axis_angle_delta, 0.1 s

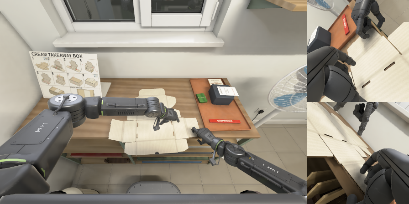R 391 -234 766, 35 23 -91, 76 49 42, 26, tips 13 12 90, 13 66 92, 5 36 63, -8 34 56, -18 33 50. L 444 -91 826, 13 2 -99, -15 99 0, 60, tips 13 10 103, 13 -89 104, 5 -36 62, -9 -34 55, -18 -33 50. Base. Head 0 52. Camera 129 -2 1405, 62 0 -78, 0 -100 0

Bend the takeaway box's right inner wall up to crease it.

right position: 0.0 0.0 0.0; gripper: 2.6; thumb: -0.1 0.0 0.1; index: 0.0 0.0 0.0; middle: 0.0 0.0 0.0; ring: -0.1 0.0 0.0; little: 0.0 0.0 0.0
left position: 0.0 -1.5 -3.5; rotation: -0.04 -0.69 -0.72 0.8; thumb: 0.0 0.0 0.0; index: 0.0 0.1 0.0; middle: 0.1 0.1 -0.1; ring: 0.0 0.0 0.0; little: 0.0 0.0 0.0
